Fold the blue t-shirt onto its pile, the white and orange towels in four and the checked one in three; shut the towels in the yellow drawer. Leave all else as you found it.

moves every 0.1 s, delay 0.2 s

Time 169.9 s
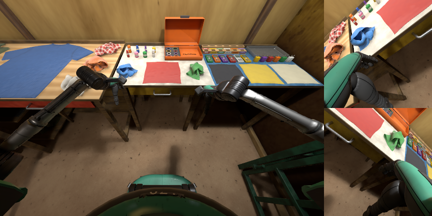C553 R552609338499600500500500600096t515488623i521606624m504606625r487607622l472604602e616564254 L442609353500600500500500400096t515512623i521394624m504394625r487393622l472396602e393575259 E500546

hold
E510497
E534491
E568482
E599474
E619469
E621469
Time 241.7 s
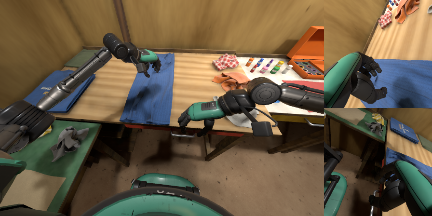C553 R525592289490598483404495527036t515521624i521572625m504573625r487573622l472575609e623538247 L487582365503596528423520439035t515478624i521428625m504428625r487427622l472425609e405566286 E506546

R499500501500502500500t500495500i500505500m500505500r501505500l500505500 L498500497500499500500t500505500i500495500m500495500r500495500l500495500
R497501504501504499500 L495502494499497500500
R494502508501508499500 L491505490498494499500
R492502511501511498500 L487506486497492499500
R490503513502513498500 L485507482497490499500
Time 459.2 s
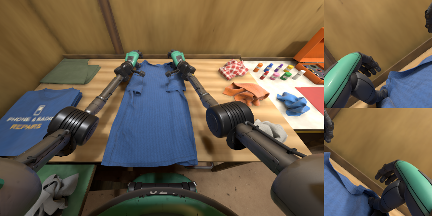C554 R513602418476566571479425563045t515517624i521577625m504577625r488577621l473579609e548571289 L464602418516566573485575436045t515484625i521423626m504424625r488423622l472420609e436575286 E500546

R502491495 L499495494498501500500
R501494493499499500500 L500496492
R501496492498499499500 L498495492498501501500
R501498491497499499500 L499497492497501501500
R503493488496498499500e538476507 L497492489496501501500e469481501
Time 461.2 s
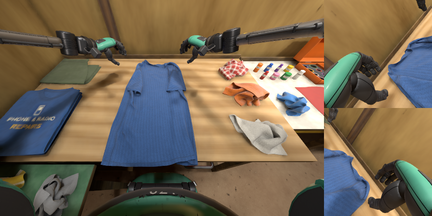C554 R531576383475590535447457573045t515517624i521577625m504577625r488577621l473579609e595508283 L446576383524590536450543425045t515484625i521423626m504423625r488423622l472420609e396509276 E500546

R517490472495491495500e518494480 L483489472495510504500e484499479
R518492471495491495500e520498479 L483490472495510504500e485502480
R517491472495491495500e519500479 L483490473495511504500e485504480
R516491475496491496500e517501481 L483490475496510504500e487507482
R513492479497493496500e513502485 L486491479496508503500e489508485
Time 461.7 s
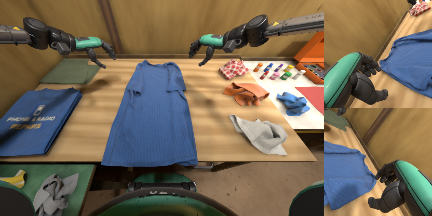C554 R540571367477595523433468567045t515517624i521577625m504577625r488577621l473579609e604502272 L436571367522595524434532432045t515484625i521423626m504423625r488423622l472420609e387509264 E500546

R509494485497495497500 L491493485497506502500e492508490
R506496491498496498500 L495495491498504502500
hold
L499499500
hold
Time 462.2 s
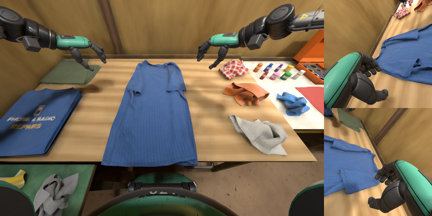C554 R547568357481597516424475560045t515517624i521577625m504577625r488577621l473579609e611503264 L429568357519597515424525440045t515484625i521423626m504423625r488423622l472420609e382512258 E500546

hold
hold
hold
B499495500
B497485500
R502500499 B495472501
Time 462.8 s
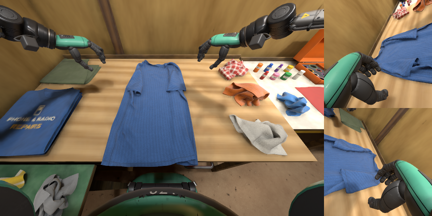C554 R547568357481597515424475560045t515517624i521577625m504577625r488577621l473579609e610503264 L429568357519597515424524440045t515484625i521423626m504423625r488423622l472420609e382512258 E500546

B493462501
B491455500
B491452500
B491454501
B492459501
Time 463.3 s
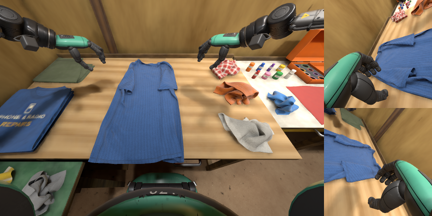C554 R547568357481597515424475560045t515517624i521577625m504577625r488577621l473579609e610503264 L429568357519597515424524440045t515484625i521423626m504423625r488423622l472420609e382512257 E500546

L498501500 B494468500
B496479500
B498491500
hold
hold
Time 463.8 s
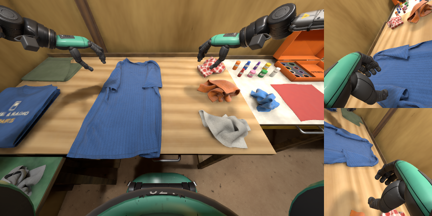C554 R547568357480597516424475560045t515517624i521577625m504577625r488577621l473579609e609503264 L429567357519597515424524440045t515484625i521423626m504423625r488423622l472420609e380512258 E500546

hold
hold
hold
Le498505499
Le496511499
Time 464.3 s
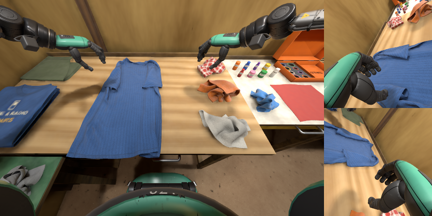C554 R547568357481597515424475560045t515517624i521577625m504577625r488577621l473579609e611503264 L429568357519597515424524440045t515484625i521423626m504423625r488423622l472420609e382512257 E500546

Le494518498
Le495518500
Le495519499
Le496517500
Re500500500 Le497517500
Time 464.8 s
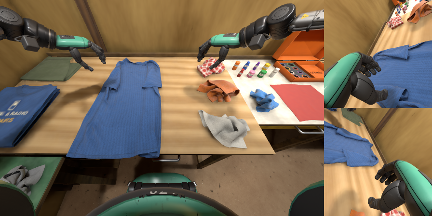C554 R547568357481597515424475560045t515517624i521577625m504577625r488577621l473579609e611503264 L429568357519597515424524440045t515484625i521423626m504423625r488423622l472420609e380518257 E500546

Le498515499
Re501501500 Le498515500
Le499516500
Le499513499
Le500514501
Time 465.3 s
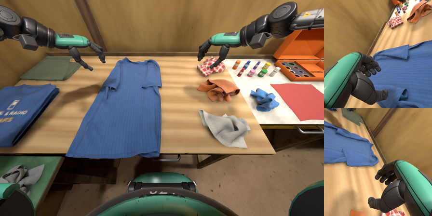C554 R547568357481597515424476560045t515517624i521577625m504577625r488577621l473579609e611503264 L429568357519597515424524440045t515484625i521423626m504423625r488423622l472420609e378527257 E500546

Le500515500
Le501515502
L501500500e501516501
Le502515503
Le502514502
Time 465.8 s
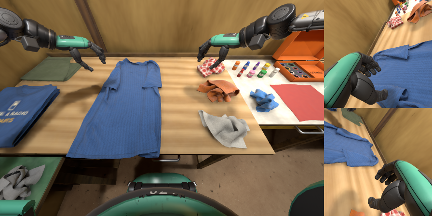C554 R547568357481597515424475560045t515517624i521577625m504577625r488577621l473579609e611503264 L429568357519597515424524440045t515484625i521423626m504423625r488423622l472420609e378535257 E500546

L500499500e503516503
Le503516502
L500499500e504518502
Le506520504
Le508522506
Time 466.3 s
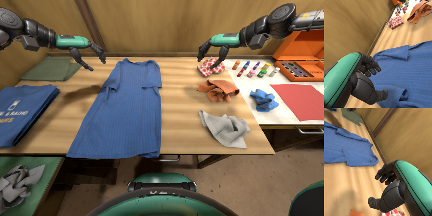C554 R547568357481597515424475560045t515517624i521577625m504577625r488577621l473579609e611503264 L429568357519597515424524440045t515484625i521423626m504423625r488423622l472420609e379543258 E500546

Le509523505
Le511524506
L501499500e513525507
R498500500t500502500i500498500m500497500r500498500l500498500 Lt500498500i500501500r500503500l500503500e513523507
R495501501501500500500t500505500m500499500 L500501500501499500500t500493499i500503499m500501500
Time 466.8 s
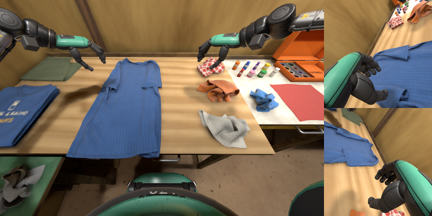C554 R547568357481597515424475560045t515517624i521577625m504577625r488577621l473579609e611503264 L429568357520597515424525440045t515484625i521423626m504423625r488423622l472420609e384555260 E500546

R489503504503499501500t500501500i500500501r499500500l500499500 L500502499t500498500i500501500m500500501r500502500
R480506506505498501500t500503500i500499500m500499500r500499500l500499500 L500504498502497499500t500494499i500503500m500502500
R473508508507498501500t500499500m500499500 L501507498503496499500t500502500i500501500
R468510510508497501500r500499500 L502508498503495498500t500501500
R465511510509497502500t500499500 L502509498503494498500
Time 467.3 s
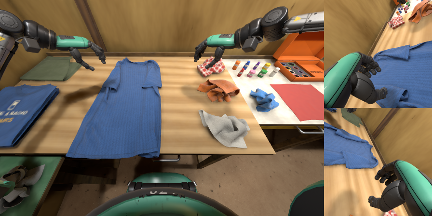C554 R542569359480596519423472558041t515519624i521576626m504576625r487576621l473578609e609504267 L429569357520597517426526438040t515480624i521425625m504424626r488425622l472423609e386561260 E500546

R465511509509498503500 L501509498503494498500
R464510507509498503500 L502509497504494498500
R463510505508499504500 L502509497504494497500e498507486
R463511504508500504500 L502509497504494497500
R463510503508500504500 L502510498503494498500
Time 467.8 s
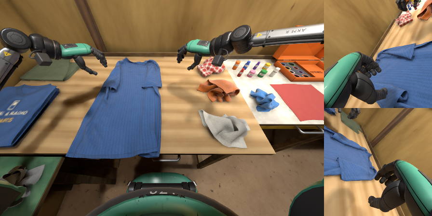C554 R524575364475591532422461549040t515519624i521574625m504575625r487575621l473577609e604510276 L430574356521595525434532432040t515480624i521426625m504425625r488425622l472423609e383563253 E500546

R463510501508500505500 L502510498503494498500
R462509500507501506500 L502510498504494497500
R462510498507503506500 L502511497504494498500
R462509497506504507500e481515515 L502511497504493498500
R462509495506505507500 L503512496505492497500
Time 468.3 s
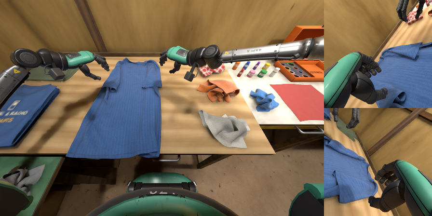C554 R503580366468584544426449543040t515519624i521574625m504575625r487575621l473577609e597519285 L431579355522592534444540428040t515480624i521426625m504425625r488425622l472423609e382566245 E500546

R462509494505507508500 L503513496505492497500
R464510492504509508500 L504515496505491497500e507518484
R470510493502512508500 L504514497506491496500e516530484
R475510492500513507500 L503514497506491496500e526540484
R481510492499514507500 L503513497505491497500e533542485
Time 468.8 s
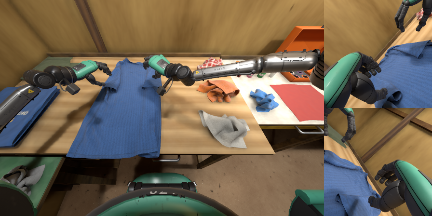C554 R483585364463574556439435546040t515519624i521574625m504575625r487575621l473577609e585528294 L433586354521587545457549424040t515480624i521426625m504425625r488425622l472423609e383571237 E500546

R486511492498514506500 L503512497505492497500e534537486
R493513492495514504500 L503511497504493498500e531529487
R497514492494513502500 L502511497504493498500e528523488
R499513492494512502500 L502510498504494498500e526519489
R500511493494511502500 L502508498503495498500e524516491
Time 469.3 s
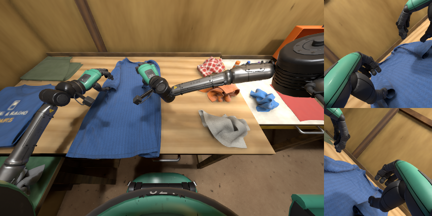C554 R474591360470573561460432562040t515519624i521574625m504575625r487575621l473577609e573534298 L434593353518581555472558424040t515480624i521426625m504425625r488425622l472423609e398590229 E500546

R501508496496508501500 L502505499502496499500e520512494
R501505498498505500500 L501503499e515508496
R500502499499502500500 L500501499501499500500e508504498
L500500500
hold
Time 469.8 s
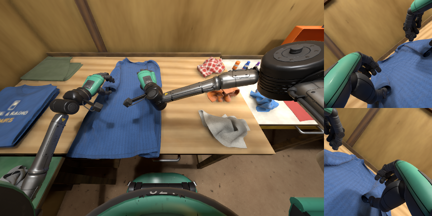C554 R474597357479578559474437573040t515519624i521574625m504575625r487575621l473577609e568538299 L435597352516578561480563425040t515480624i521426625m504425625r488425622l472423609e410597225 E500546

hold
hold
L499496500499500500500
L497491500499499500500e507504504
L495485500498498500500e514507507
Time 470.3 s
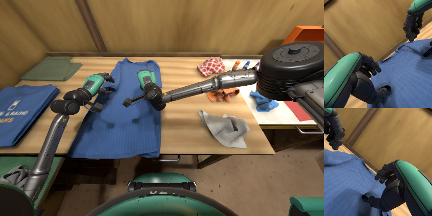C554 R474597357479578559474437573040t515519624i521574625m504575625r487575621l473577609e568538299 L435597352515578561480563425040t515480624i521426625m504425625r488425622l472423609e411598225 E500546

L494481501497498501500e516508511
L493478501497498501500e515506515
L493480501498498501500e515506515
L494484500498498501500e513504513
L496489500e509503510
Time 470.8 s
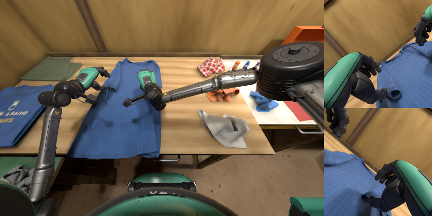C554 R474597357479578559474437573040t515519624i521574625m504575625r487575621l473577609e568538299 L431588352513580558482560422040t515480624i521426625m504425625r488425622l472423609e416601230 E500546

L499494500499499500500
hold
L500499500
hold
hold
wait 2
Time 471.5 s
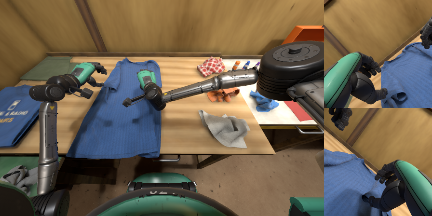C554 R474597357479578559474437573040t515519624i521574625m504575625r487575621l473577609e568538299 L430584352511582557483558420040t515480624i521426625m504425625r488425622l472423609e421602234 E500546

L500500501
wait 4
L502498500501501500500
L505496500503504500500
L509494499504506501500
L512493499505508501500
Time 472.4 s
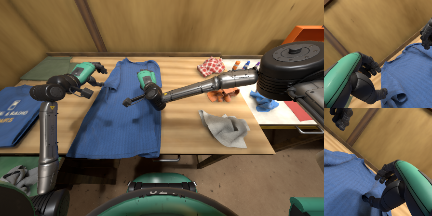C554 R474597357479578559474437573040t515519624i521574625m504575625r487575621l473577609e568538299 L431584353512581558482559421040t515480624i521426625m504425625r488425622l472423609e421602234 E500546

L515490499507510501500
L517488499509511501500
L520485497511512500500
L521482496512512499500e489495496
L520480495513512498500e486494496
